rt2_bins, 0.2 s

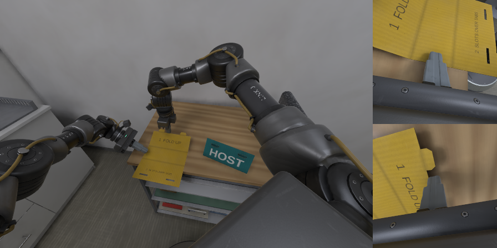R 599 -235 42, 7 -7 -99, 73 -68 10, 0. L 564 -89 16, -54 -58 -61, -73 68 -1, 0. Base. Head -32 42. Camera 119 -45 539, 63 -39 -67, -53 -85 0

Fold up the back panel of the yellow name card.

0 123 133 139 135 137 128 255 128 128 126 128 128 128 254 128 128 128 128 128
